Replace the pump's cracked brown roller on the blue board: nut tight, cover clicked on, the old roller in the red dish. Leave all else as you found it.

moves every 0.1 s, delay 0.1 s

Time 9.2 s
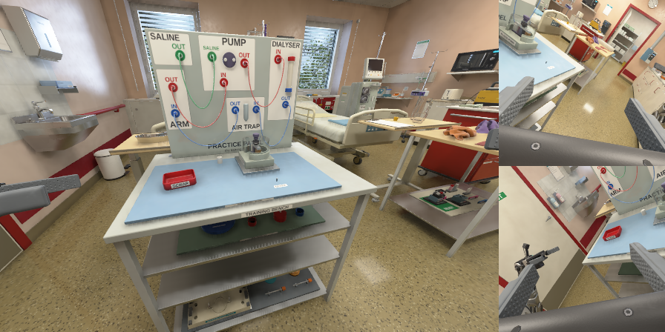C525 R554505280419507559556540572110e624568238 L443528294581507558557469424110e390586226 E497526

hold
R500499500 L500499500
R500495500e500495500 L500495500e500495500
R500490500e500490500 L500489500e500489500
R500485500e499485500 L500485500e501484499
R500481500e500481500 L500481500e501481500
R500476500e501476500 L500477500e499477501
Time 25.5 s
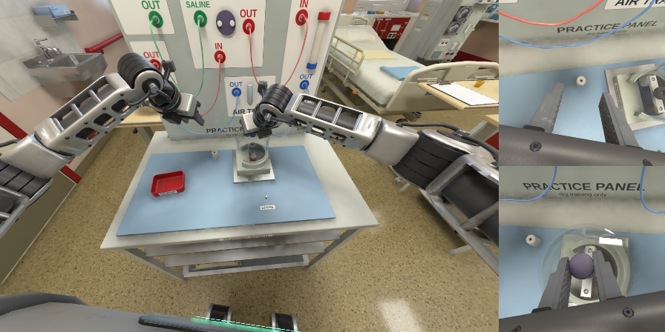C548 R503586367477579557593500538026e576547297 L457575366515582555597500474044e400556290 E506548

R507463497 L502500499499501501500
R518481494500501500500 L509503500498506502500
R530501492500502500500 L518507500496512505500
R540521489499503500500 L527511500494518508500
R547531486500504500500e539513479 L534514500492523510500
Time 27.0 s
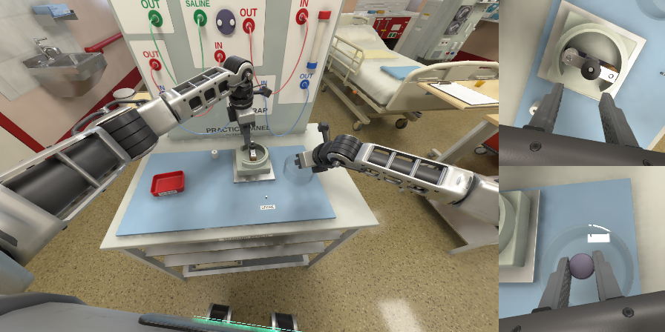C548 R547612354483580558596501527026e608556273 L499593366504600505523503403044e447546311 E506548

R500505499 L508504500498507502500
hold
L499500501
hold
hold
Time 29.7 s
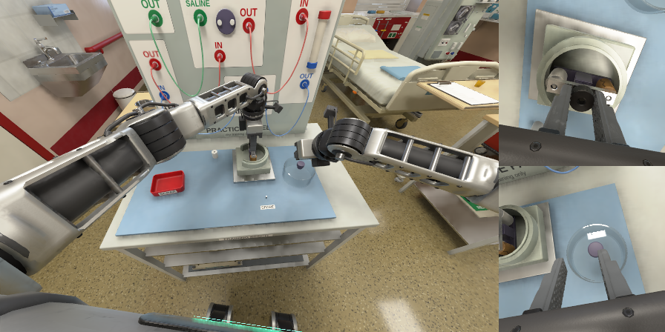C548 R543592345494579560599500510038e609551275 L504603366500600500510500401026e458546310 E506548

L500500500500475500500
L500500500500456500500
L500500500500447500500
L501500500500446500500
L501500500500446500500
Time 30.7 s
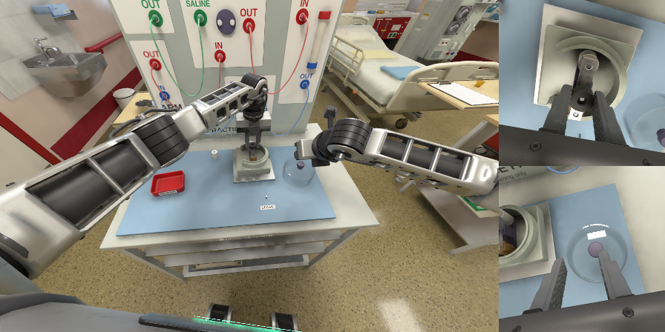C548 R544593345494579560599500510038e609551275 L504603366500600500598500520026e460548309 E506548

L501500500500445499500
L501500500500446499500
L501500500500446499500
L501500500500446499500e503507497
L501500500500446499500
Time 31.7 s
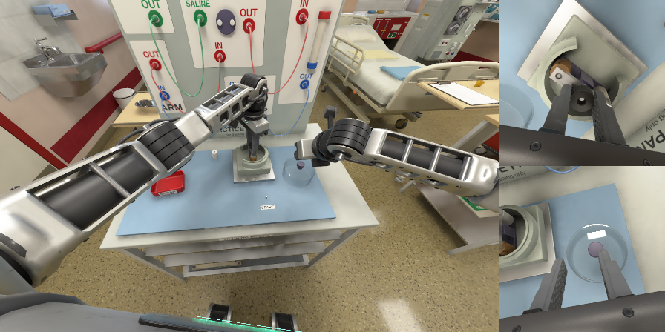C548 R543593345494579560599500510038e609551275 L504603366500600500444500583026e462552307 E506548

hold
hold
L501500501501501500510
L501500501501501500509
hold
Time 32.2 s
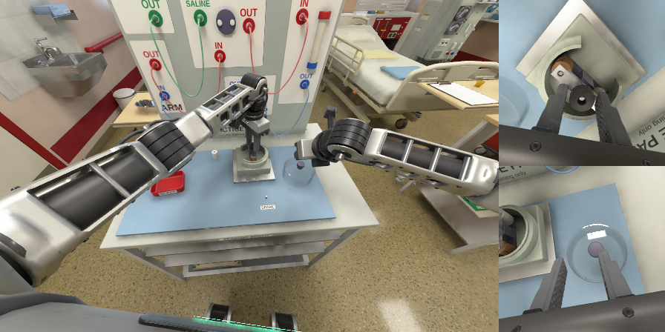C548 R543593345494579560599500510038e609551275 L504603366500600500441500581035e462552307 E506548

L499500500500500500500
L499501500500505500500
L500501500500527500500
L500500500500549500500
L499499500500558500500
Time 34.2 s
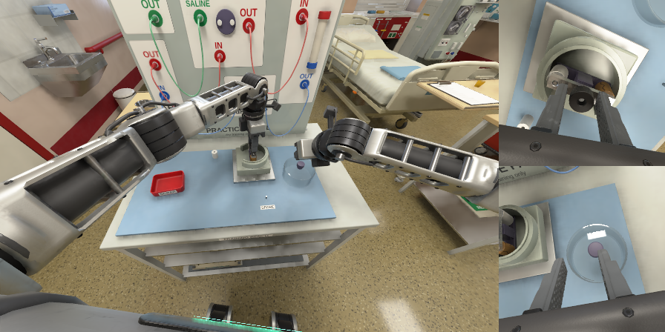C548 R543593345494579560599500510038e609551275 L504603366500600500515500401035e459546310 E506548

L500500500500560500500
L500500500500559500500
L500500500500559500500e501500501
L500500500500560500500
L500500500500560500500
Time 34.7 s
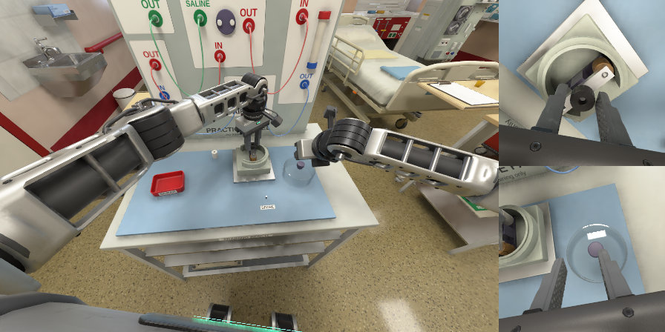C548 R543593345494579560599500510038e609551275 L504603366500600500418500443035e458545310 E506548

L500500500500560500500
L500500500500560501500
L500500500500554501500
L500499500500532500500
hold
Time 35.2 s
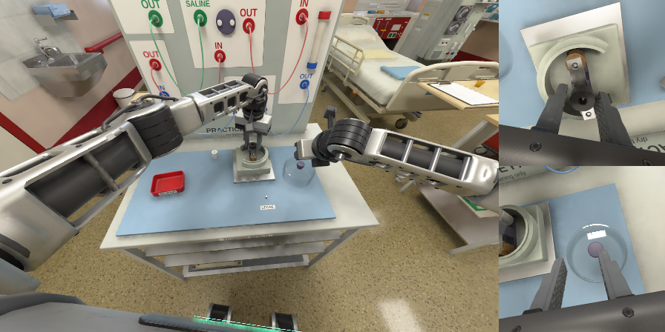C548 R543593345494579560599500510038e609551275 L504603366500600500409500542035e458543310 E506548

L500500500500501500500
hold
L500500500500500500465
hold
hold
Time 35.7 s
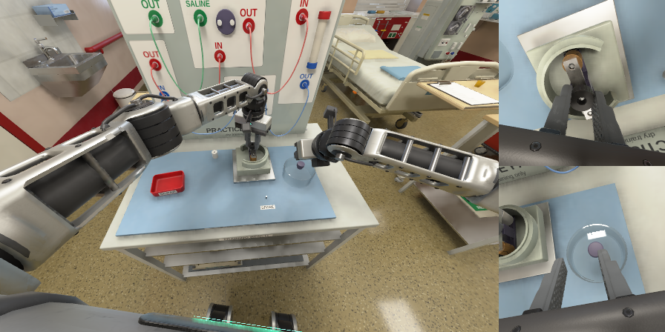C548 R543593345494579560599500510038e609551275 L504603366500600501411500545024e458543311 E506548

hold
L500500500500495500500
L500500500500473500500
L500500500500451500500
L501500500500442500500
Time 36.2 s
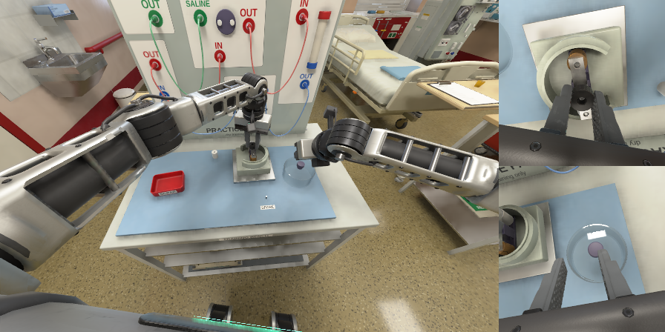C548 R543593345494579560599500510038e609551275 L504603366500600500402500519024e458543311 E506548

L501500500500441500500e502504498
L501500500500441500500
L501500500500441500500
L501500500500441500500
L501500500500440500500
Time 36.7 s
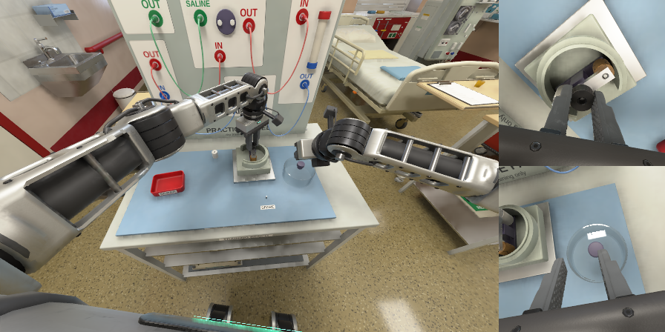C548 R543593345494579560599500510038e609551275 L504603366499600500439500421024e459545310 E506548

L501500500500440500500
L501500500500441500500
L501500500500441500500e501506497
L501500500501441500500
L501500501501440500500
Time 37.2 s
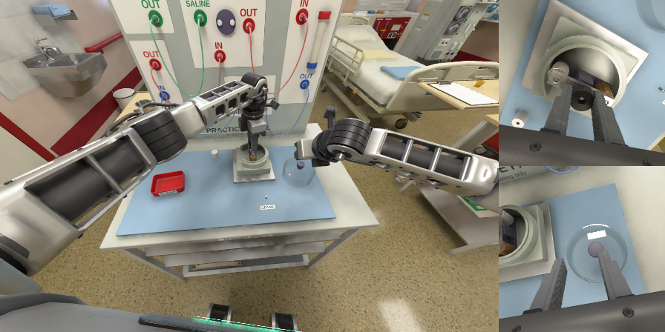C548 R543593345494579560599500510038e609551275 L504603366500600499544500410024e459546310 E506548

L501500501500440500500
L501500501500441500500
L501500501501441500500
L501500501501441500500
L501500501500440500500
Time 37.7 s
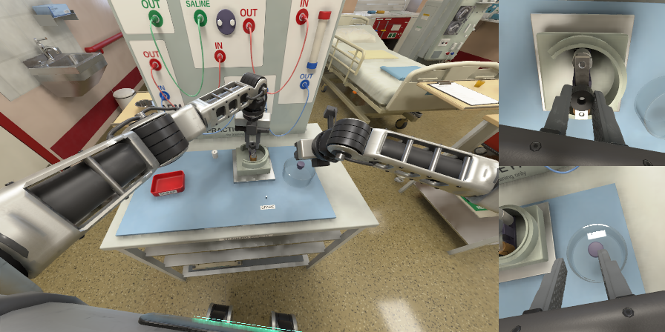C548 R544593345494579560599500510038e609551275 L504603366500600500600500499024e460548309 E506548

L501500501500440500500
L501500501500441500500
L501500501500441500500e503505497
L500500501500440500500
L500500501500440500500
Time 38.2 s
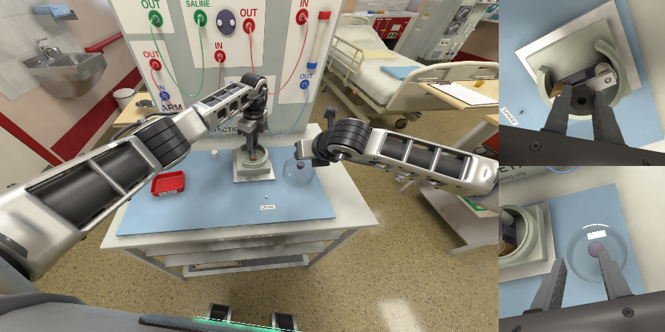C548 R543593345494579560599500510038e609551275 L504603366500600500545500589024e460550308 E506548

R500500500 L500500501500441500500
L500500501500441500500
L500500501500446500500
L500500500500467500500
hold
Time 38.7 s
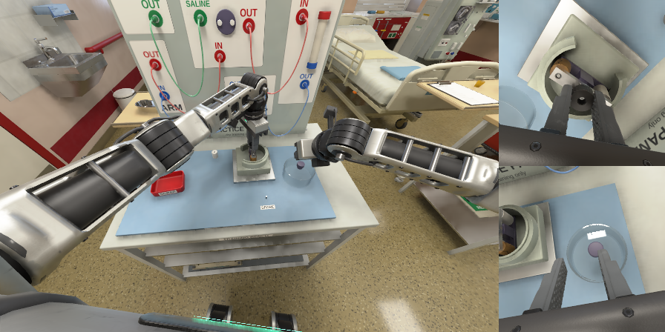C548 R543593345494579560599500510038e609551275 L504603366500600500446500584024e461551308 E506548

hold
L500500500500500500511
hold
hold
L500500500500516500500
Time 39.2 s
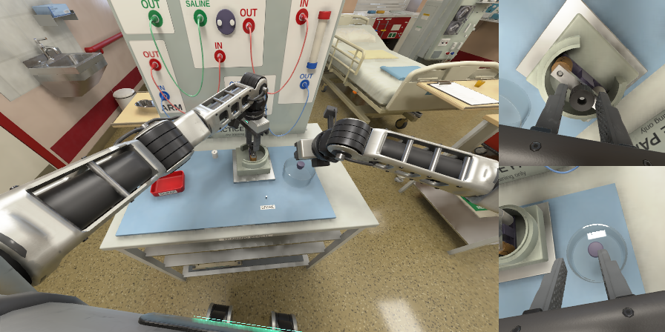C548 R543593345494579560599500510038e609551275 L504603366500600500443500582035e461552308 E506548

L500500500500540500500
L500500501500554500500
L500500501500558500500e499498500
L500500500500560500500
L500500499500560500500
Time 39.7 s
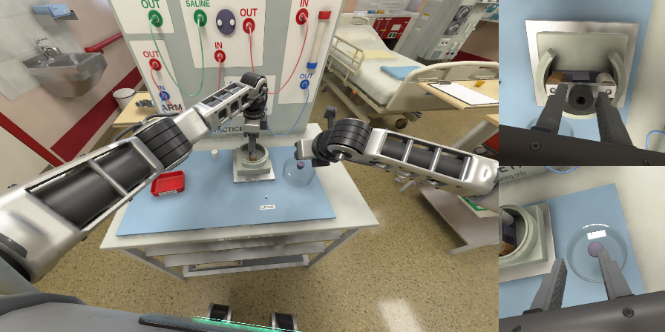C548 R543593345494579560599500510038e609551275 L504603366500600500522500598035e461550308 E506548

L500500500501559500500
L500500500500559500500
L500500500500560500500
L500499500500560500500
L500500500500559500500
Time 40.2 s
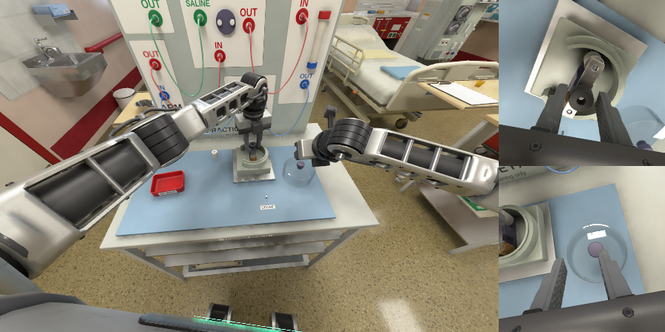C548 R543592345494579560599500510038e609551275 L504603366500600500597500523035e460548309 E506548

L500500500500559500500
L500500500500560500500
L500500500500560500500e500500500
L500500501500559500500
L500500500500559500500
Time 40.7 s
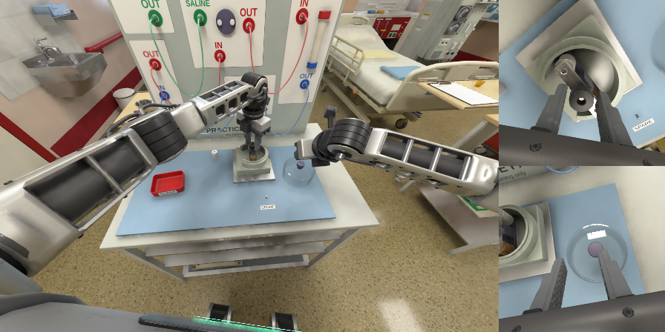C548 R543592345494579560599500510038e609551275 L504602366500600500564500423035e459547310 E506548

L500500500500560500500
L500500500500560500500
L500500500500559500500
L500500500500559500500
L500500500500560500500
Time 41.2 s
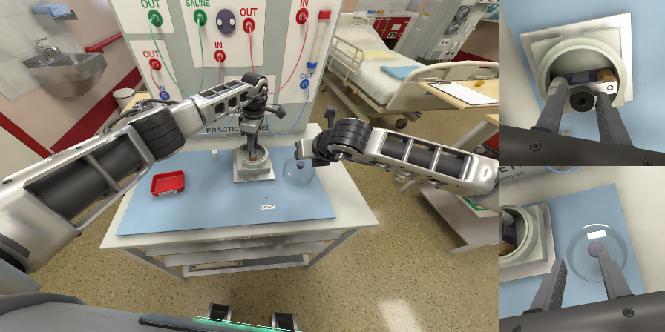C548 R543592345494579560599500510038e609551275 L504602366500600500459500409035e459545310 E506548

L500500500500560500500
L500500500500559500500
L500500500500559500500
L500500500500560500500
L500499500500560500500
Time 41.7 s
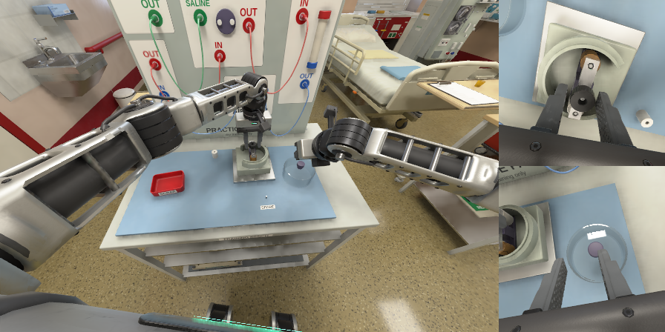C548 R543592345494579560599500510038e609551275 L504603366500600500400500497035e458544310 E506548

L500500500500544500500
L500500500500520500500
hold
hold
L500500500500499500465
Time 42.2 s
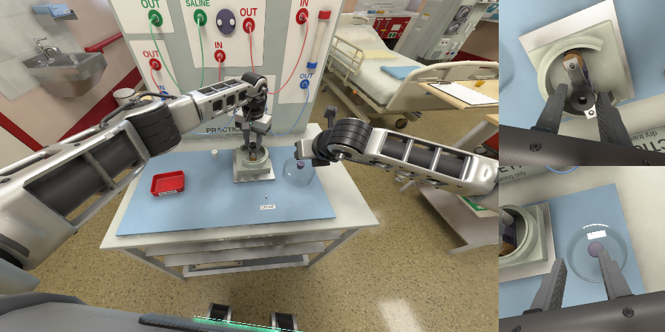C548 R543592345494579560599500510038e609551275 L504602366500600500412500547035e457543311 E506548

hold
hold
hold
hold
L500500500500485500500e502504499
L500500500500461500500
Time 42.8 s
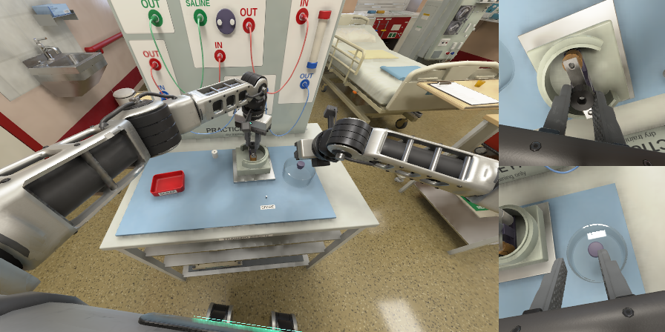C548 R543592345494579560599500510038e609551275 L504602366500600501410500544025e457543311 E506548

L500500500500445500500
L500500500500441500500
L501500500500441500500
L501500500500441500500
L501500500500440500500
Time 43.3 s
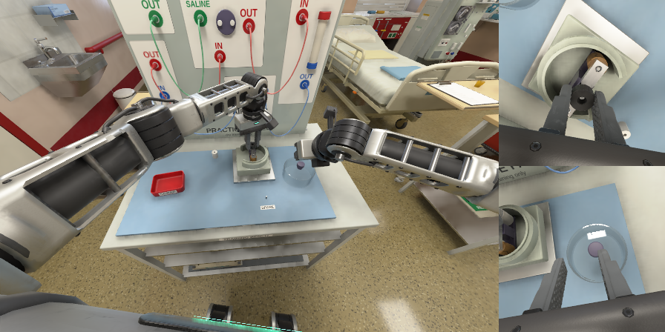C548 R544593345494579560599500510038e609551275 L504603366500600500416500446025e458544310 E506548

L501500500500440500500
L501500500500440499500
L501500500500441499500
L501500500500441500500e503506498
L501500500500440500500
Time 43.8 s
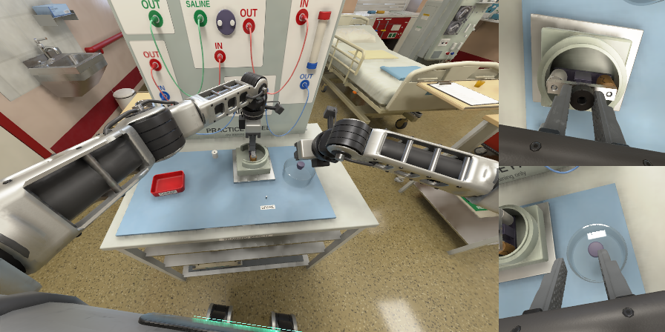C548 R543593345494579560599500510038e609551275 L504603366500600500511500401025e459545310 E506548

L501500501500440499500
L501500501500440499500
L501500501500440500500
L501500501500441500500
L501500501501441499500
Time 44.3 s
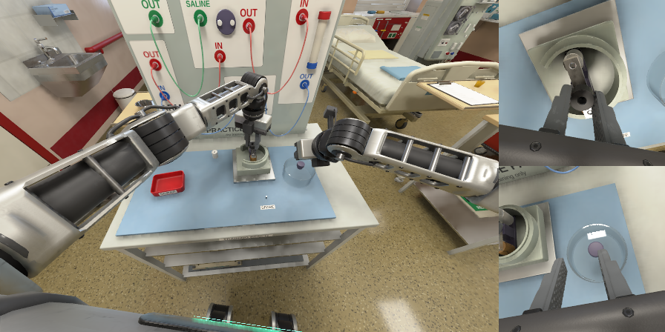C548 R543593345494579560599500510038e609551275 L504602366500600499594500467025e460547309 E506548

L501500501501440500500
L501500501500440500500
L501500501500441499500
L501500501500441500500
L500500501500440500500e503506497
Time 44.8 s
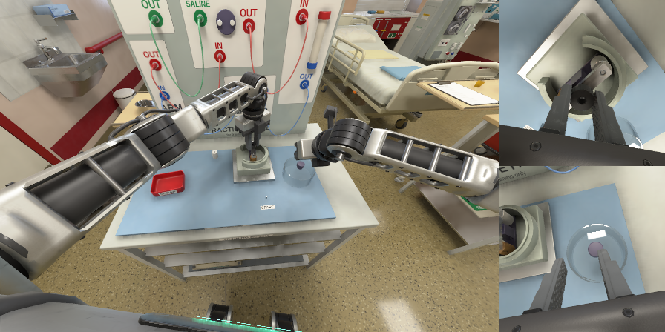C548 R543593345494579560599500510038e609551275 L504602366500600500572500570025e460549309 E506548

L500500501501440500500
L500500501500440500500
L500500501500440500500
L500500501501441500500
L500500500501456500500
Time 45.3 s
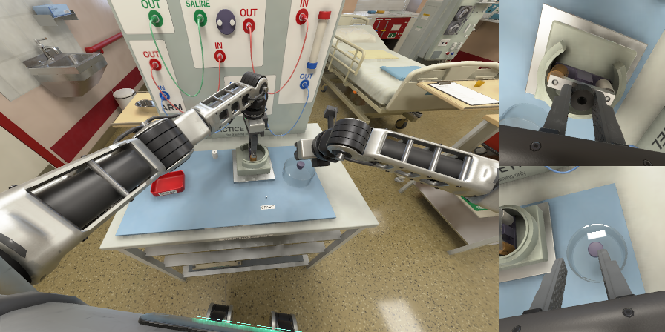C548 R543593345494579560599500510038e609551275 L504602366500600500468500595025e462551308 E506548

L500500500500480500500
hold
hold
L500500500500500500510
hold
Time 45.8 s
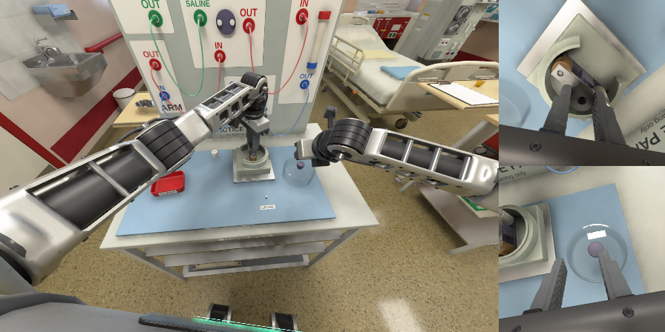C548 R543593345494579560599500510038e609551275 L504602366500600500443500582031e462551308 E506548

L500500500500505500500
L500500500500527500500
L500500500501549500500
L500500500500558500500
L500500500500559500500
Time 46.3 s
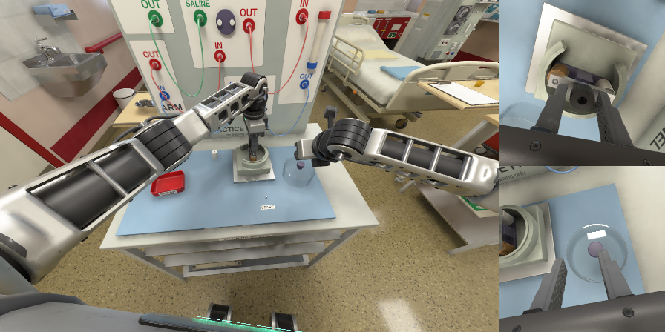C548 R543593345494579560599500510038e609551275 L504602366500600501489499599035e461551308 E506548

L500500500500559500500
L500500500500559500500
L500500500500560500500e500499500
L500500500500560500500
L500500500500560500500
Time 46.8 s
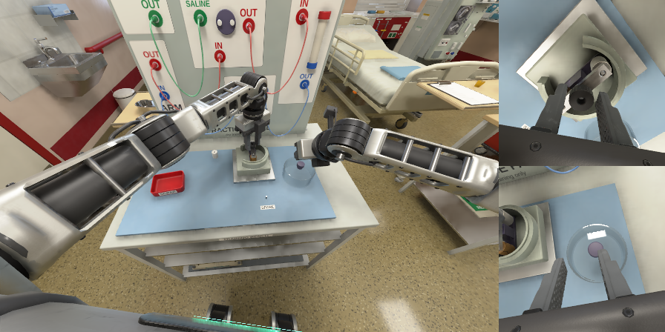C548 R543593345494579560599500510038e609551275 L504602366500600500584500554035e460549309 E506548

L500499501500559500500
L500500500500559500500
L500500500500559500500
L500500500500560500500
L500500500500560500500
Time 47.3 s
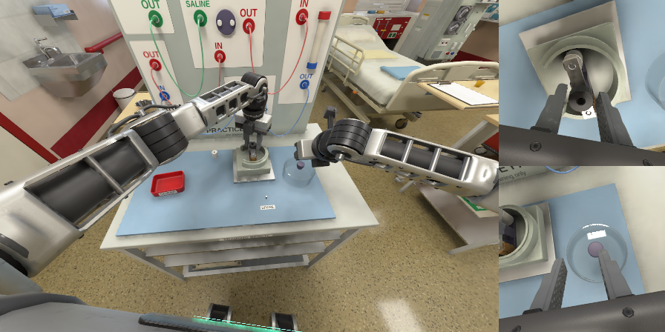C548 R543593345494579560599500510038e609551275 L504602366500600500586500449035e459547309 E506548

L500500500500559500500
L500500500500559500500
L500500500500560500500
L500500500500560500500
L500500500500559500500e499501500
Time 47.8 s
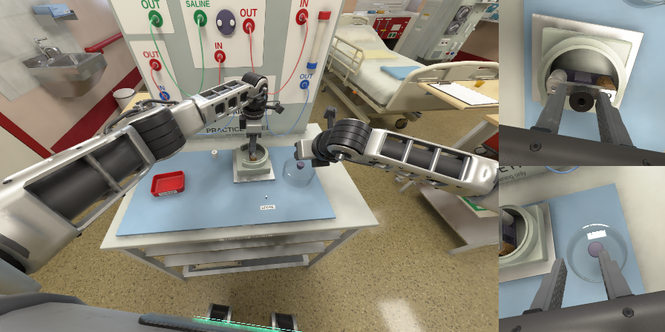C548 R543593345494579560599500510038e609551275 L504602366500600500491500400035e459545310 E506548

L500500500500559500500
L500500500500559500500
L500500501500560500500
L500500500500560500500
L500500500500559500500
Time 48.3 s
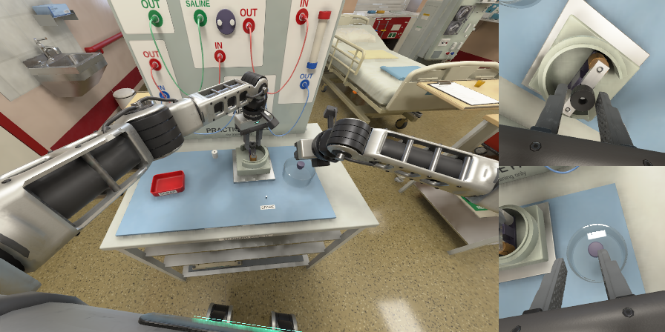C548 R543593345494579560599500510038e609551275 L504602366500600500407500464035e458544310 E506548

L500500500500559500500
L500500500500554500500
L500500500500533500500
hold
hold
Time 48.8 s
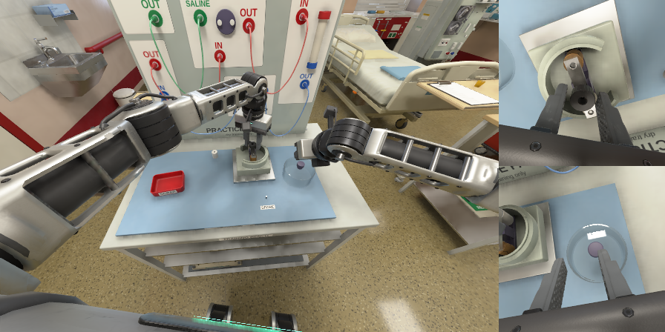C548 R543593345494579560599500510038e609551275 L504602366500600500411500546035e457543311 E506548

L500500500500500500465
hold
hold
hold
hold
L500500500500484500500
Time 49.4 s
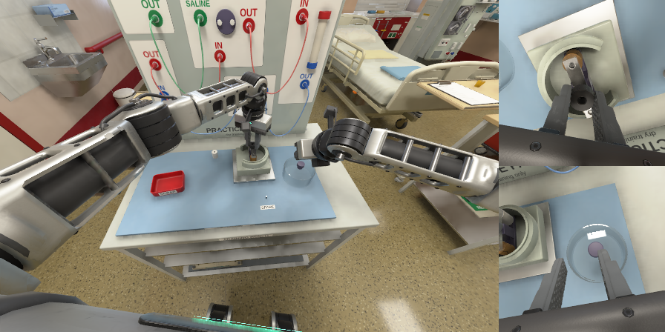C548 R543593345494579560599500510038e609551275 L504602366500600501411500546025e457543311 E506548

L500500500500460500500
L500500500500445500500
L500500500500441500500e503505499
L501500500500441500500
L501500500500441500500
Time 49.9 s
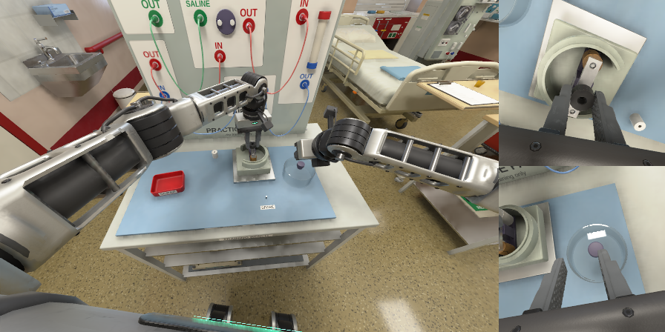C548 R543593345494579560599500510038e609551275 L504602366500600501406500465025e458544310 E506548

L501500500500441500500
L501500500500440500500
L501500500500440499500
L501500500500441499500
L501500500500441500500
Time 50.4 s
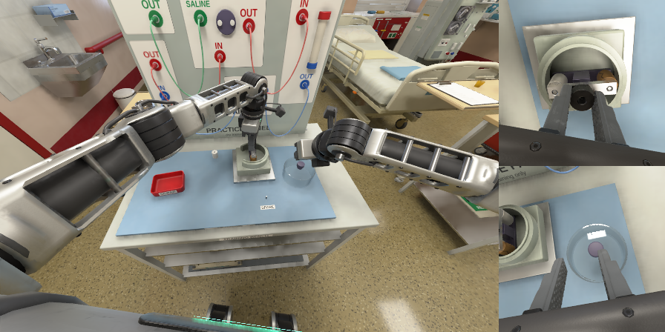C548 R543593345494579560599500510038e609551275 L504602366500600500490500401025e458545310 E506548

L502500500500440499500
L502500501500440499500
L501500501500441499500e503506499
L501500501500441499500
L501500501500440500500
